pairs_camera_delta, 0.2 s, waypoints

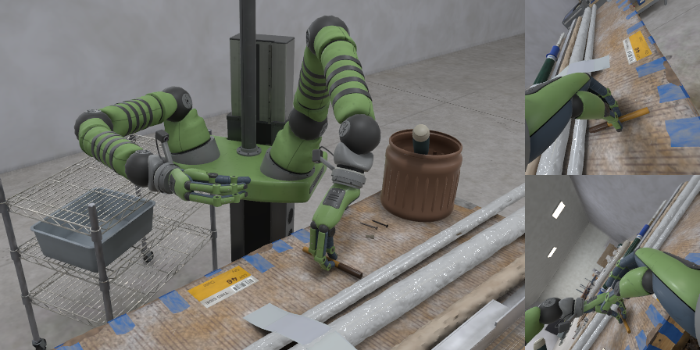R -42 19 1018, 100 3 -6, -7 38 -92, 33, tips 15 17 147, 23 64 144, 6 65 144. L 135 164 1041, 9 88 47, 56 -44 70, 9, tips 15 -28 146, 23 -51 144, 6 -53 144. Camera 1703, 0 -90 -44

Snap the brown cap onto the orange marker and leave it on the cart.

R: position x=+0 y=+0 z=+0 grip=+1 thumb thumb_x=+0 thumb_y=-1 thumb_z=+0 index index_x=+0 index_y=+0 index_z=+0 middle middle_x=+0 middle_y=-1 middle_z=+0 | L: position x=+0 y=+0 z=+0 grip=+4 thumb thumb_x=+0 thumb_y=+2 thumb_z=+0 index index_x=+0 index_y=-2 index_z=+0 middle middle_x=+0 middle_y=-3 middle_z=-1
